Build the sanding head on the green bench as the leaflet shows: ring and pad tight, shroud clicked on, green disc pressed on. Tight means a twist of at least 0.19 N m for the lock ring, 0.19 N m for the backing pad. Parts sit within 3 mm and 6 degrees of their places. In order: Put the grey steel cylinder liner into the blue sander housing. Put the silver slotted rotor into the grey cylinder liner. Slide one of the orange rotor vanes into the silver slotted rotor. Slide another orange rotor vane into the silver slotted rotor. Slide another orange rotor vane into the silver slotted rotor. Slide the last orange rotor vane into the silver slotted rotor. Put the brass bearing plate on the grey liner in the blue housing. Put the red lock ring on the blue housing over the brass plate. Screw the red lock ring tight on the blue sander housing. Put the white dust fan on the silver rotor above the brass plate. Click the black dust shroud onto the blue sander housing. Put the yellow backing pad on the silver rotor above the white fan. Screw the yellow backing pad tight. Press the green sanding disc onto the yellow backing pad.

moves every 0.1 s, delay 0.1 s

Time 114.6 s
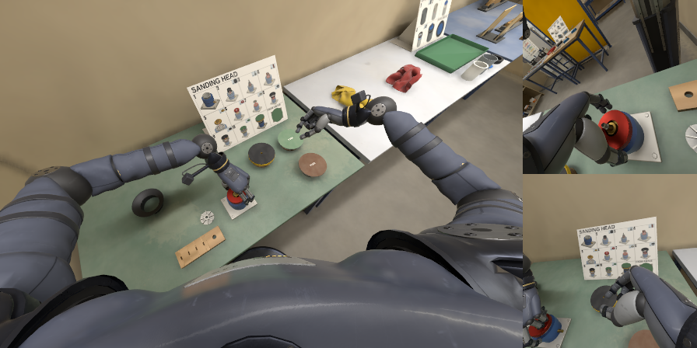C561 R533609350432568472462500592005t516533625i516562625m507544575r490540566l479539560e618586274 L476648310499600499412499547081t515501624i524406625m507405625r490460566l479461559e392581285

L501499500501453499500e481514467
L502499500501454499500e490534457
L501500500501453499500e502547451
L499500501501451500500e511546455
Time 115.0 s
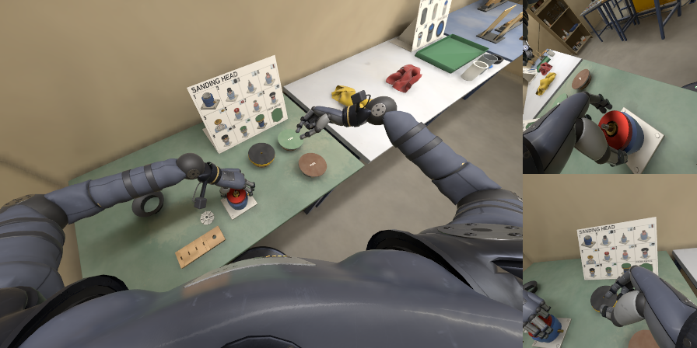C561 R533609350432568472462500592005t516533625i516562625m507544575r490540566l479539560e618586274 L476648310500600499403499476081t515501624i524406625m507405625r490460566l479461559e383588270

L498500501501449501500
L499499502502447501500
L500499502502447501500
L500499501501448501500
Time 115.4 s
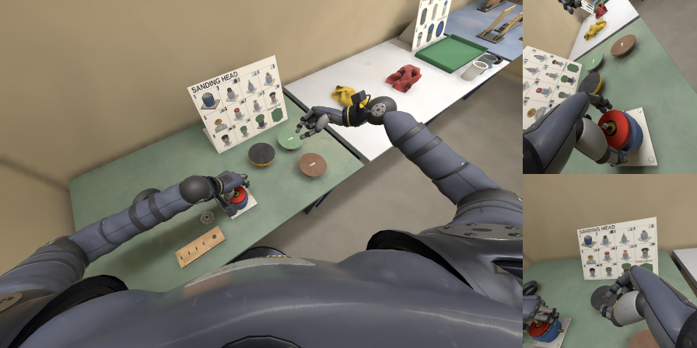C560 R533609350432568472462500592005t516533625i516562625m507544575r490540566l479539560e618587274 L476648311501600499447499415081t515501624i524406625m507405625r490460566l479461559e391607254

L499499500501448502500t500496500i500504500m500504500
L499499499500447502500t500495500i500505500m500505500e559529494
L499499499500449501500t500495500i500505500m500505500
L500499499501467502500t500495500i500505500m500505500
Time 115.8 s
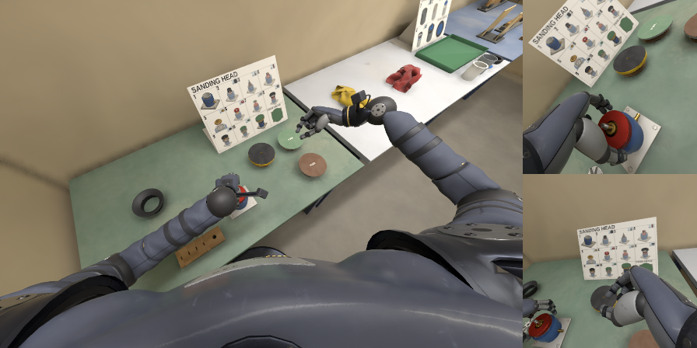C560 R533609350432568472462500592005t516533625i516562625m507544575r490540566l479539560e618586274 L475648311501600499523499403075t515498624i524409625m507409625r490460566l479461559e413622248

L501499500501488502500t500499500i500505500m500505500
L500499500500498501500i500505500m500505500
L499499500500502500500t500501500i500505500m500505500
L500500501500520500500i500505500m500505500
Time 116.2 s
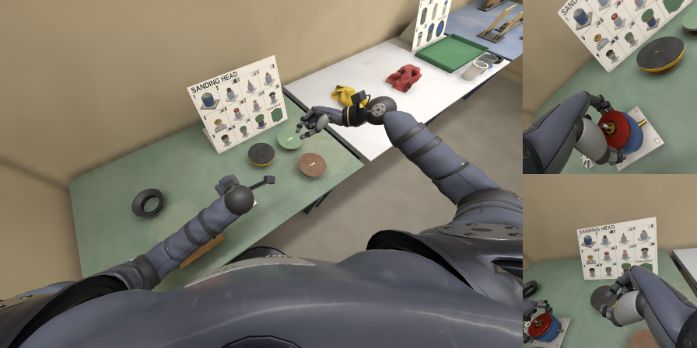C560 R533609350432568472462500592005t516533625i516562625m507544575r490540566l479539560e618586274 L475648311500600500550500414068t515497624i524415625m507415625r490460566l479461559e423625247

L501500501500539501500i500505500m500505500e454484504
L501500500500549500500t500491501i500502500m500502500r500500499
L501500499499551500500t500481500i499505500m500505499r500500497l500500498
L501500499500551500500t501473498i499509499m500508498
